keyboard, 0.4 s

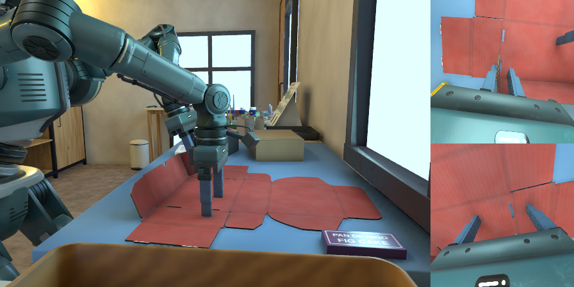R -7 235 658, 1 100 0, -21 0 -98, 99. L -51 186 873, 36 93 -8, -34 6 -94, 24. Base. Camera 250, 0 17 99, 100 1 0

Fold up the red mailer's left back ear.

L> a3 r37 w20 k5 q13 x4
